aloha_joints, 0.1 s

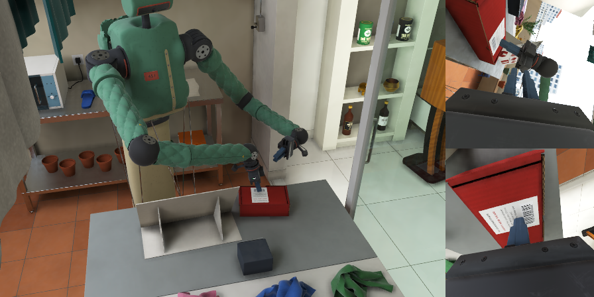R joints 77 9 -110 96 63 -58 40, 650 226 875, 14 21 -97, -83 55 0, 0. L joints -12 38 7 105 120 -70 -168, 589 372 959, 28 -95 -10, 12 -7 99, 13. Torso joints 847. Base. Camera 1891 -749 2138, -71 44 -55, 54 84 -2
[-0.201, 0.661, 0.123, 1.838, 2.100, -1.224, -2.929, 0.12, 1.340, 0.150, -1.917, 1.668, 1.105, -1.019, 0.705, 0.00, 0.847, 0.000, 0.000, 0.000]

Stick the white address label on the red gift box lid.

[-0.202, 0.661, 0.123, 1.838, 2.100, -1.224, -2.931, 0.12, 1.331, 0.133, -1.922, 1.680, 1.083, -1.029, 0.740, 0.00, 0.848, 0.000, 0.000, 0.000]
